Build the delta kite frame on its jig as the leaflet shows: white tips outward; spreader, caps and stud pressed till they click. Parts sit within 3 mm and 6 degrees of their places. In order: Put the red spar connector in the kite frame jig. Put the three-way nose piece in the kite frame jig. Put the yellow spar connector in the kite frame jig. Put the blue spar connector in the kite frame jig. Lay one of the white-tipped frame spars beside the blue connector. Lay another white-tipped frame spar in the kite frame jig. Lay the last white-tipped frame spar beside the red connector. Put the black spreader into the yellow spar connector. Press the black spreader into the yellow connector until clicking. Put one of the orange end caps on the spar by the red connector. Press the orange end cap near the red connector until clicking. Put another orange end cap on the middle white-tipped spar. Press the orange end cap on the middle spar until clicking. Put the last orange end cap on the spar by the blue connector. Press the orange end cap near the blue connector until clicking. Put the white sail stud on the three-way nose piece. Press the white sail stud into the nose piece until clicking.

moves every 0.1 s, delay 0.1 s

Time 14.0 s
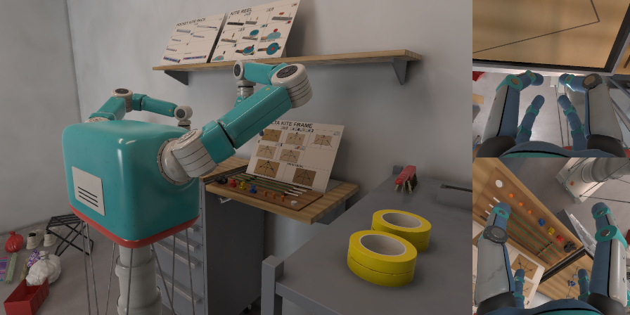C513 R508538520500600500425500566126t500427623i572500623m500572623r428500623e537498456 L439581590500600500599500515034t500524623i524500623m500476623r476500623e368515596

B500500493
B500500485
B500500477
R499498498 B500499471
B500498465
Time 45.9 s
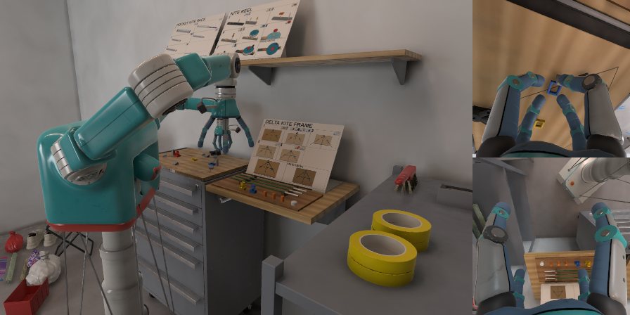C513 R492538459500600500498500600126t500427623i572500623m500572623r428500623e464498393 L482578626500600500540501408031t500523623i522500622m500478622r479500622e409518635

L514500447500492500500r498500501
L514500447499491500500
L514501447499491500500e533493487
L515501447500491500500
L515501448500491499500
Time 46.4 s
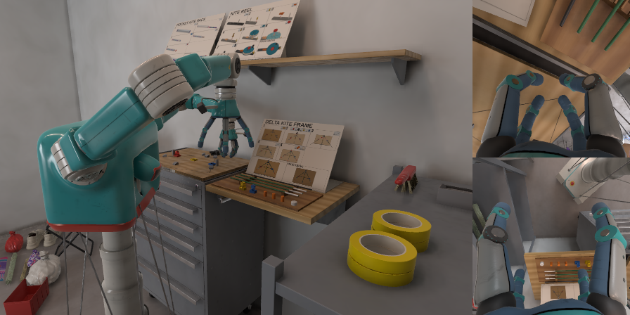C513 R492538459500600500498500600126t500427623i572500623m500572623r428500623e464499393 L491579596499600500554500416034t500524623i523500623m500477623r477500623e426516631

L514502447500492499500
L514503447500492500500
L514503447499491500500e538495472
L514504448499491500500
L513505451500492499500
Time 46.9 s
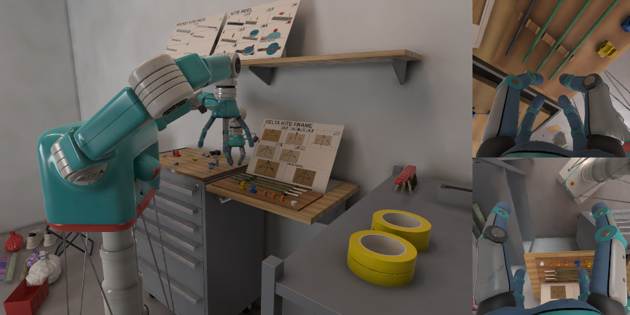C513 R492538459500600500498500600126t500427623i572500623m500572623r428500623e464498393 L499581567500600500567500426034t500524623i523500623m500477623r477500623e447513618

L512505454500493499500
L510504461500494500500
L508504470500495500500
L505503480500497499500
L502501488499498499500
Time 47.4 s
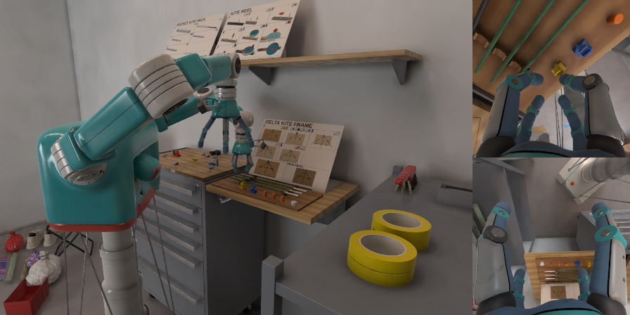C513 R493538458500600500498500600126t500427623i572500623m500572623r428500623e464498393 L506584546500600500575501434034t500524623i523500623m500477623r477500623e462514603

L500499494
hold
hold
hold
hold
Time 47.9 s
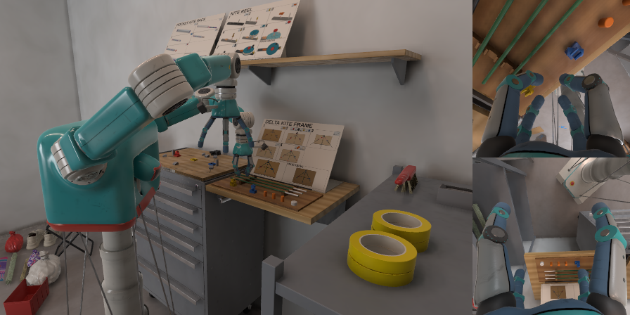C513 R492538459500600500498500600126t500427623i572500623m500572623r428500623e464498393 L506584544500600500576500435034t500524623i523500623m500477623r477500623e464514600

hold
hold
L496499503
L492498508
L486498514
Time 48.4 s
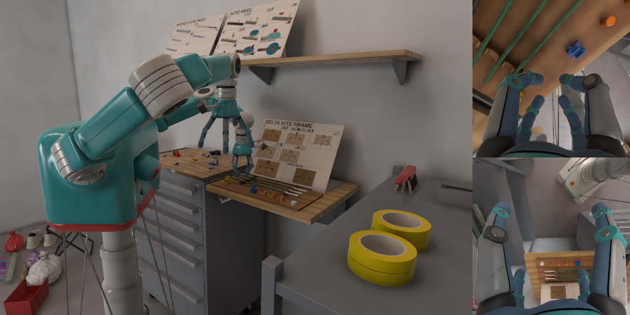C513 R493538458500600500498500600126t500427623i572500623m500572623r428500623e464498393 L505584545500600500576500435034t500524623i523500623m500477623r477500623e463514601

L480498519e484494518
L477498521
L478498520
L484499516
L490499510
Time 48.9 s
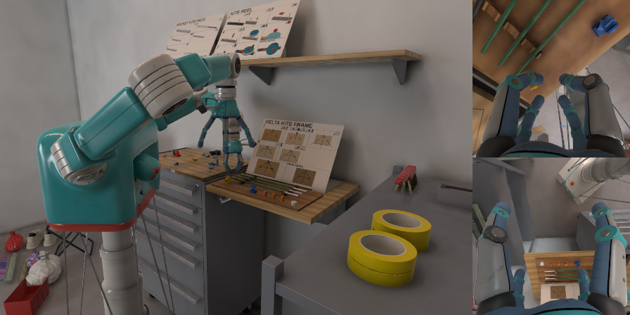C513 R492538459500600500498500600126t500427623i572500623m500572623r428500623e464498393 L495584555501600499576499435034t500524623i523500623m500477623r477500623e455512611

L495499504
hold
L499499500
hold
L499499501
L498499505
L498499509
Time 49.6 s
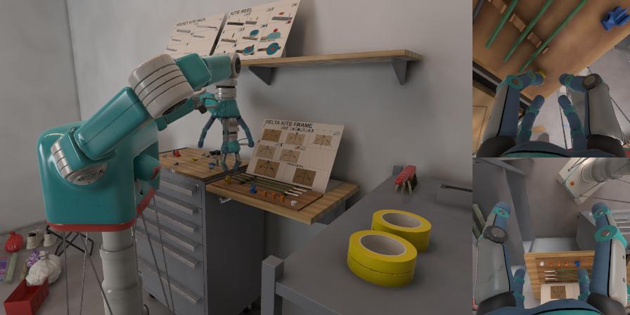C513 R492538459500600500498500600126t500427623i572500623m500572623r428500623e464498393 L493584557500600500576500435034t500524623i523500623m500477623r477500623e452512613

L498499510
L498499510
L499499506
hold
L499498500
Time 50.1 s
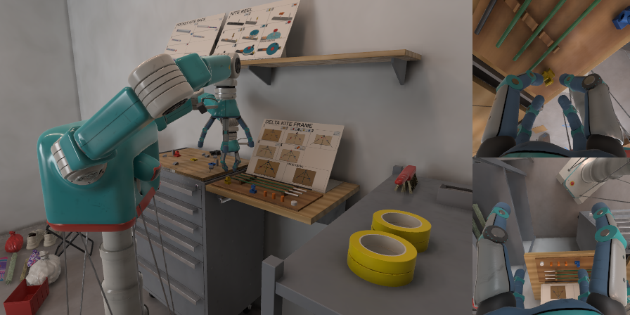C513 R492538459500600500498500600126t500427623i572500623m500572623r428500623e464498393 L493585561500600500576500435034t500524623i523500623m500477623r477500623e449513616

hold
hold
L498500501
L497502501500502500500
L495504502500504500500
L494506502500506500500
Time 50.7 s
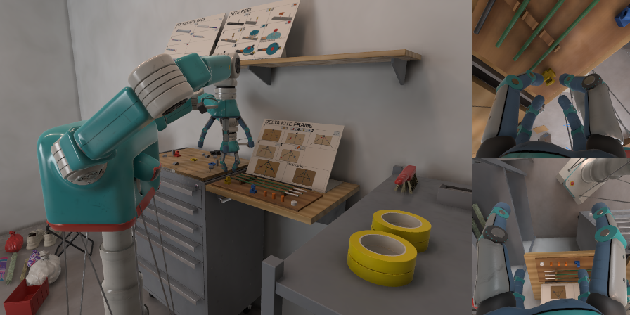C513 R492538459500600500498500600126t500427623i572500623m500572623r428500623e464498393 L492585561500600500575500433034t500524623i523500623m500477623r477500623e449513617

L493510503500507500500
L493513503500507500500
L495515502
L498515500
L499511499
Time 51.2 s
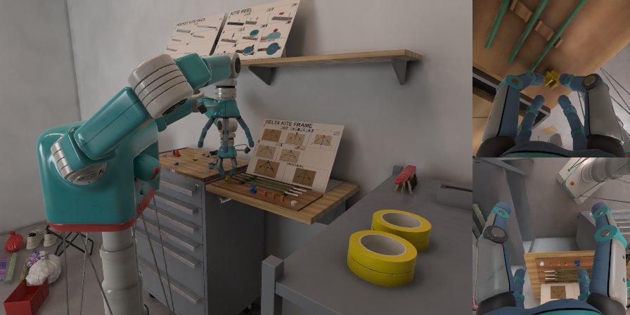C513 R492538459500600500498500600126t500427623i572500623m500572623r428500623e464498393 L489593563500600500568500427034t500524623i523500623m500477623r477500623e449516618

L499507500
L499503500
hold
hold
Lt500496500i496500500m500504500r504500500
Li495500500m500505500r505500500
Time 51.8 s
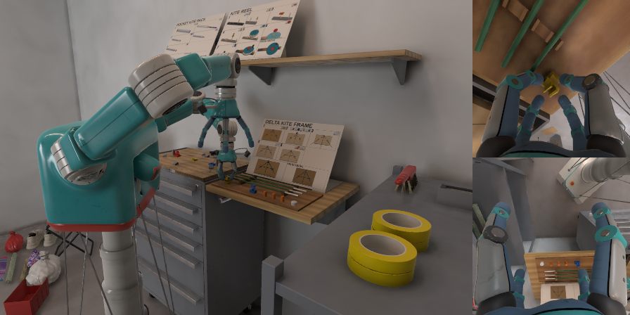C513 R492538459500600500498500600126t500427623i572500623m500572623r428500623e464498393 L490596563500600500568500427034t500524623i523500623m500477623r477500623e450518618

Lt500495500i495500500m500505500r505500500
Lt500496500i495500500m500505500r505500500
Lt500496500i495500500m500505500r505500500
Lt500496500i495500500m500505500r505500500
Lt500496501i499500500m500506500r501500500
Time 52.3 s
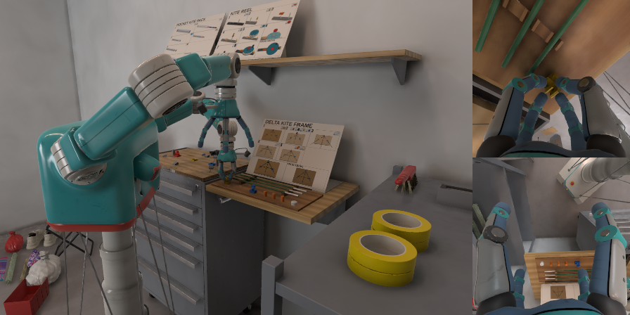C513 R492538459500600500498500600126t500427623i572500623m500572623r428500623e464498393 L490596563500600500568500427020t500517623i517500624m500484623r483500624e450518618

Lt500496500i500500499m500506499r500500499
Lt500495500m500506500
Lt500494499m500506499
Lt500498498i495500498m500504498r505500498
Lt500494496i489500496m500510494r511500496
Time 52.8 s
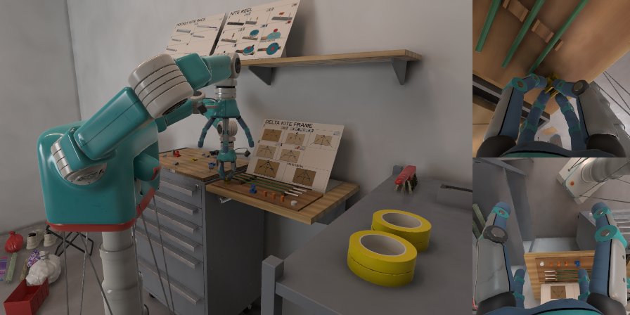C513 R492538458500600500498500600126t500427623i572500623m500572623r428500623e464498393 L490595563500600500568500427009t500512624i517500623m500489624r483500623e450517618

Lt500490493i484500492m500516489r516500492
Lt500489494m500516490
hold
L499496500r515500493
L499490500
L499483500500501500500i485500493e496491499
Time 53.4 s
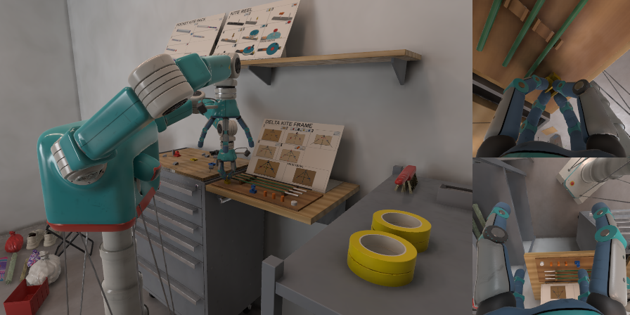C513 R492538459500600500498500600126t500427623i572500623m500572623r428500623e464498393 L490595563500600500568500427007t500511622i515500622m500491622r486500622e449517618

L498478501
L496472507
L492469516500499500500
L484476529
L477484540500498500500
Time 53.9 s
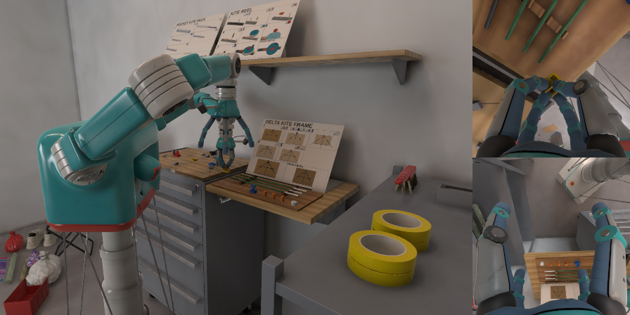C513 R493538458500600500498500600126t500427623i572500623m500572623r428500623e464499393 L487582568500600500568500427007t500511622i514500623m500491622r486500623e443512621

L474489547
L474492549500498500500
L474494548
L475495547501499500500
L474496548501498500500
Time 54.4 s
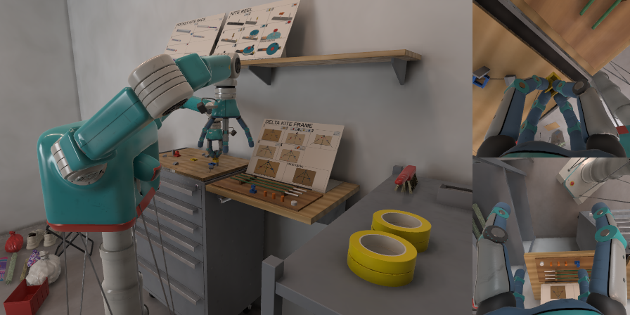C513 R492538459500600500498500600126t500427623i572500623m500572623r428500623e464499393 L473577593500600499570499429007t500511622i514500623m500491622r486500623e416515633

L474497548500498501500
L474498549500498501500
L474499549e458513500
L474500548500498500500
L475501548500498500500
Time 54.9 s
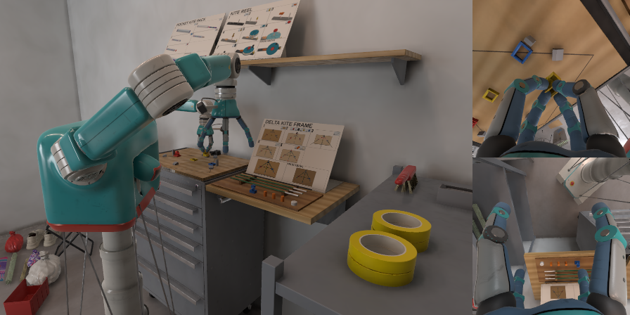C513 R492538459500600500498500600126t500427623i572500623m500572623r428500623e464499393 L459577620500600499572500431007t500511622i514500623m500491622r486500623e390521636

L474502548501498500500
L475503548501498500500
L476504546t500491495i485500491r515500491e480507495
L478505542500499500500e485507496
L482505534500499500500e490504497
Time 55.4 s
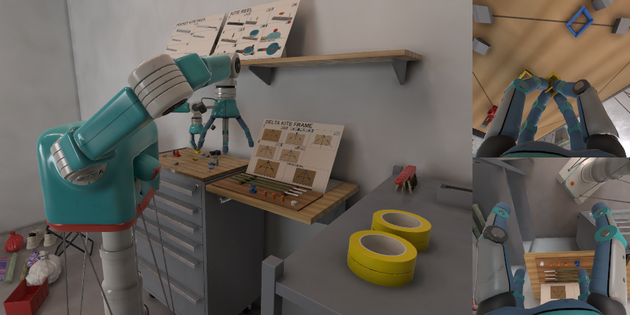C513 R492538459500600500498500600126t500427623i572500623m500572623r428500623e464498393 L445579645500600499575499434007t500511622i514500623m500491622r486500623e375525632

L485505527
L490502519501499500500
L493501512
L496500505
hold
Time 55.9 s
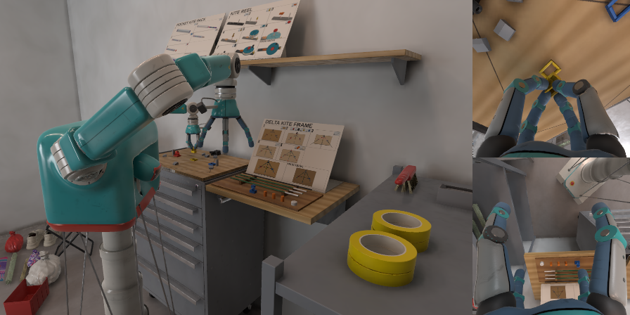C513 R492538459500600500498500600126t500427623i572500623m500572623r428500623e464498393 L439581657500600500576500435007t500511622i514500622m500491622r486500622e371526631

hold
L500499500
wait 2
L499503500
L499508501
L499514501
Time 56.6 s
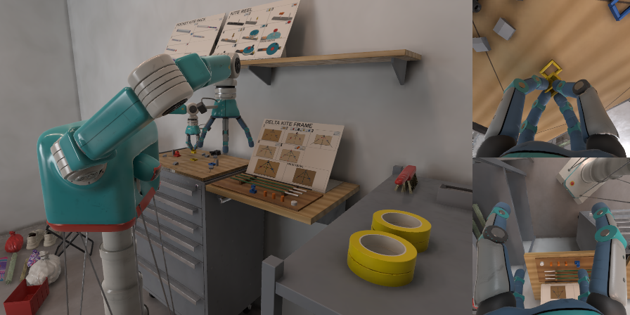C513 R492538458500600500498500600126t500427623i572500623m500572623r428500623e464498393 L439583657500600500576500435007t500511622i514500622m500491622r486500622e371526631

L499517501499499499500
L500514500
L500510500500500500500
L499507500e501503501
L499506500
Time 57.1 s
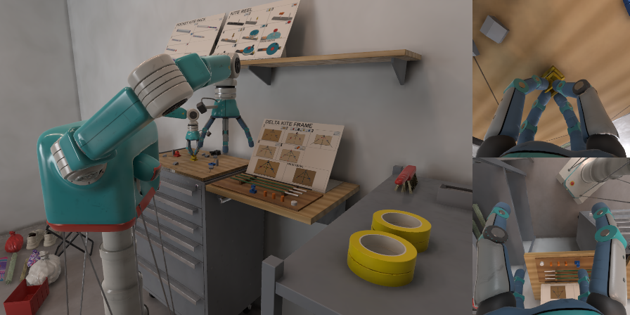C513 R492538459500600500498500600126t500427623i572500623m500572623r428500623e464498393 L439590657500600499576499435007t500511622i514500622m500491622r486500622e372526632

L499504500
L499503500
L500501500
Lt500493497i488500494m500511494r512500494
Lt500498499i496500498m500504498r504500498
Lt500501500i501500500m500499500r499500500
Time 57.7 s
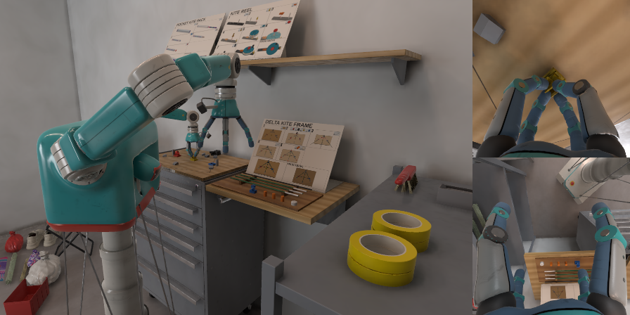C513 R492538459500600500498500600126t500427623i572500623m500572623r428500623e464498393 L439592657500600499576499435008t500512623i514500622m500490623r485500622e372527632

Lt500502500i502500500m500498500r498500500
Lt500503500i504500500m500497500r496500500
Lt500504499i505500500m500496499r495500500
Lt500508500i507500501m500489500r492500501
Li505500501r495500501
Lt500505501
hold
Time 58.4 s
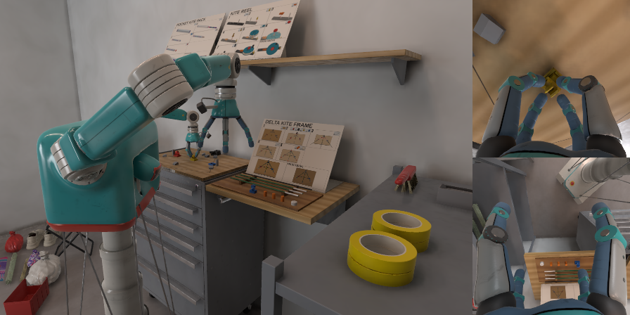C513 R492538459500600500498500600126t500427623i572500623m500572623r428500623e464498393 L439593657500600499576499435026t500520623i521500623m500481623r478500623e372527632

hold
L499496500t500501500
L499492500
L500488500
L500484499
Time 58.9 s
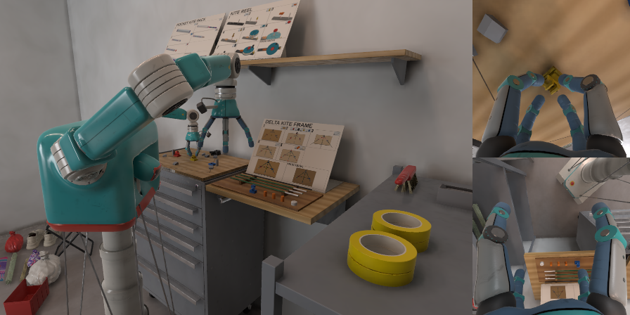C513 R492538459500600500498500600126t500427623i572500623m500572623r428500623e464498393 L439590657500600499576499435032t500523623i522500623m500477623r478500623e372527632

L499482500
L499482500
L500486500
L500490500
hold
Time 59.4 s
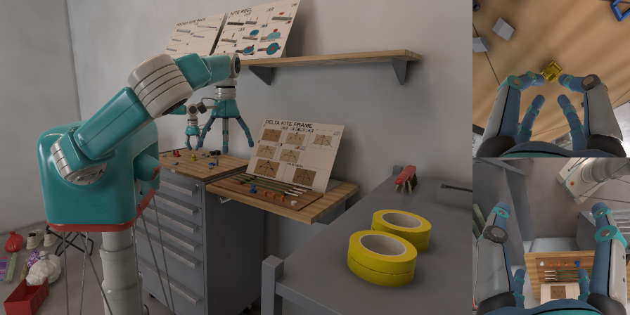C513 R492538459500600500498500600126t500427623i572500623m500572623r428500623e464498393 L439583657500600499576499435032t500523623i522500623m500477623r478500623e371526631

hold
hold
hold
L502498496t500501500i502500500m500499500r498500500
L505497491e501503501
L509496484r499500500
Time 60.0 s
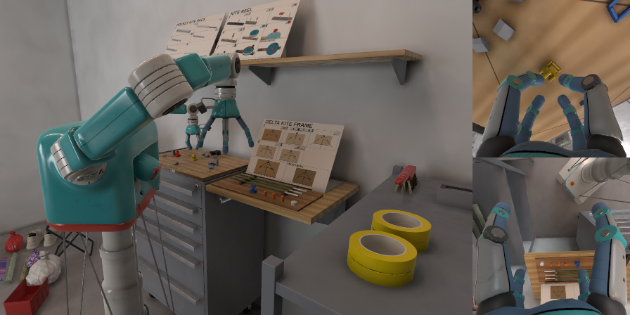C513 R492538459500600500498500600126t500427623i572500623m500572623r428500623e464498393 L440582656500600499576499435033t500523623i523500623m500477623r477500623e371526631

L513496478
L518495470
L523494462
L526494457
L527495455e526497507
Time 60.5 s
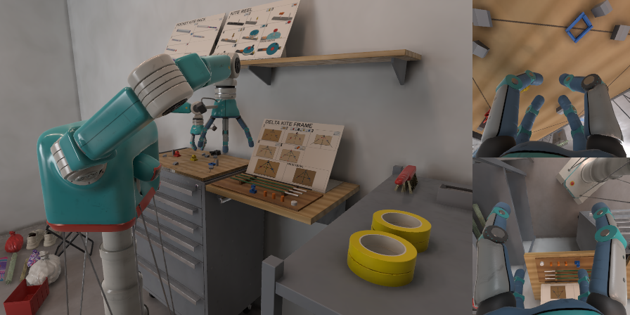C513 R492538459500600500498500600126t500427623i572500623m500572623r428500623e464499393 L450580640500600500576500435034t500524623i524500623m500476623r476500623e376525633

L528496455
L528496454
L527498454
L528498454
L528498454
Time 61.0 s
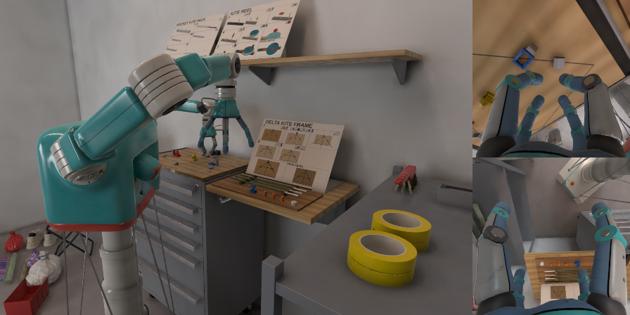C513 R492538458500600500498500600126t500427623i572500623m500572623r428500623e464498393 L465578615500600500576500435034t500524623i524500623m500476623r476500623e394520636

L528499453500500500500
L528499454
L528499454
L528500454
L528501454e548490478
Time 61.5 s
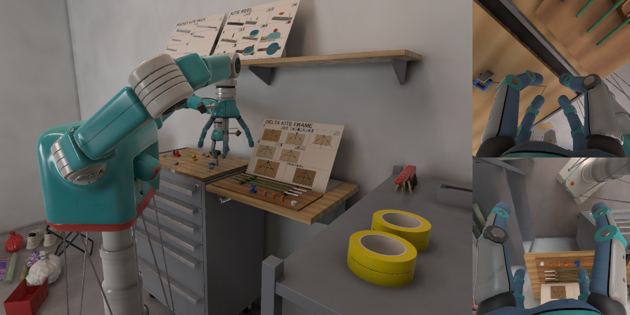C513 R492538459500600500498500600126t500427623i572500623m500572623r428500623e464498393 L482578590500600500576500435034t500524623i524500623m500476623r476500623e420515632

L527501454
L527501454
L527502455
L528503455
L528503454e539499462
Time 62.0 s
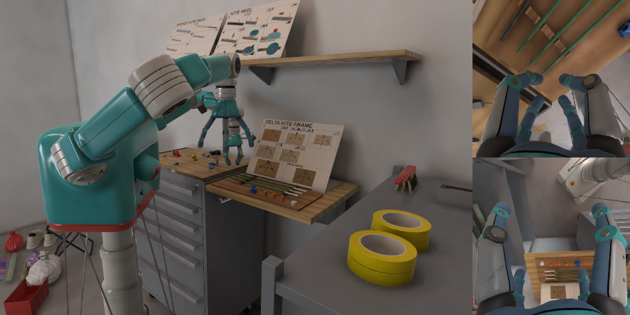C513 R492538459500600500498500600126t500427623i572500623m500572623r428500623e464499393 L498580565500600500576500435034t500524623i524500623m500476623r476500623e446511618

L527504455
L526504457
L523505461
L519505467
L515504474
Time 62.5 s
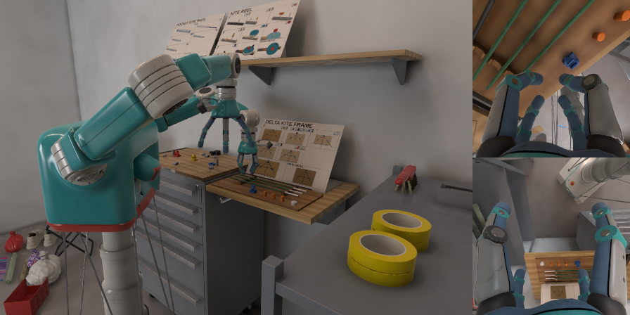C513 R493538459500600500498500600126t500427623i572500623m500572623r428500623e464499393 L512583542499600500576500435034t500524623i524500623m500476623r476500623e465513597

L510502483
L505501490
L502500495
hold
L499498500
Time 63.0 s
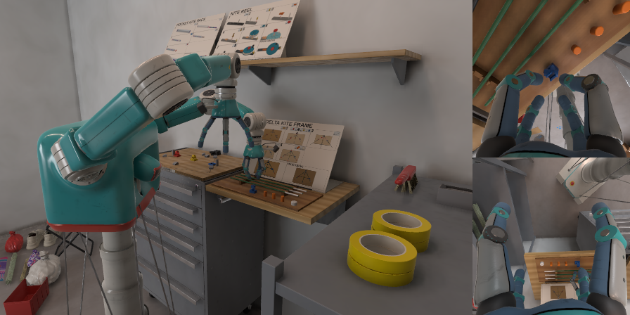C513 R492538459500600500498500600126t500427623i572500623m500572623r428500623e464499393 L517585535500600499576500435034t500524623i524500623m500476623r476500623e471516589

hold
hold
hold
L499502500501500500500
L498506500
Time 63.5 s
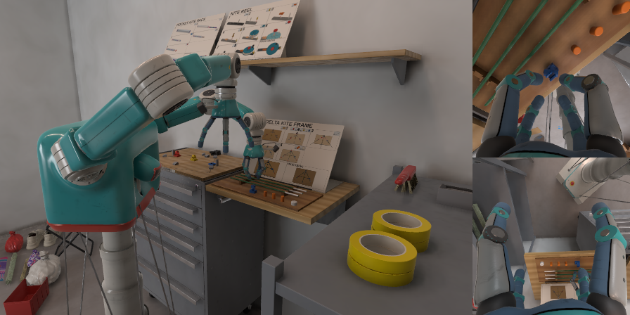C513 R492538459500600500498500600126t500427623i572500623m500572623r428500623e464499393 L517585535500600499576500435034t500524623i524500623m500476623r476500623e470516589

L498511500
L498515500
L498516500
L498515500
L499512500
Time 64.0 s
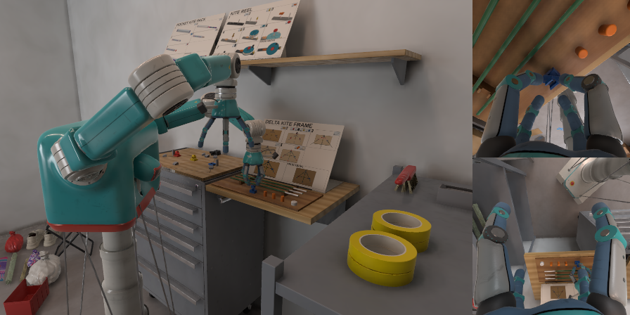C513 R492538459500600500498500600126t500427623i572500623m500572623r428500623e464499393 L516592535500600500576500435034t500524623i524500623m500476623r476500623e472519588

L499508500
hold
hold
Lt500496500i496500500m500504500r504500500
Lt500495500i495500500r505500500
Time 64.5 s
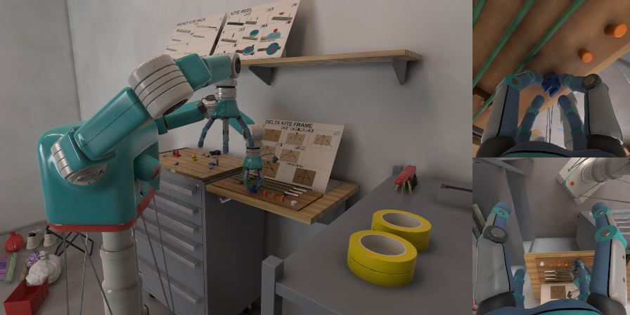C513 R492538459500600500498500600126t500427623i572500623m500572623r428500623e464499393 L516596535500600500576500435033t500524623i524500623m500477623r476500623e472521588

Lt500495500i495500500m500505500r505500500
Lt500495500i495500500m500505500r505500500
Lt500495500i495500500m500505500r505500500
Lt500495500i495500500m500505500r505500500
Lt500495500i494500500m500505500r505500500
